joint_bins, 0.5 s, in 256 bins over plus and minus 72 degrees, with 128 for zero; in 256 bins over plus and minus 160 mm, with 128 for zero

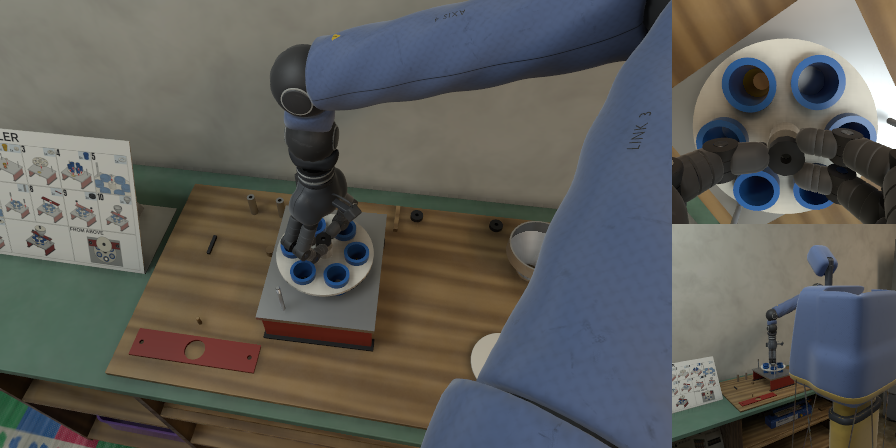R joints 104 33 -118 116 -68 2 32, 663 -142 173, -1 -1 -100, -74 67 0, 19, tips 0 -22 158, 15 18 160, -15 19 160. Torso joints 840. Camera 141 -215 907, 61 6 -79, 4 -100 -4

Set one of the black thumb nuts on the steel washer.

123 129 134 127 122 127 217 5 128 128 128 128 128 128 128 128 128 129
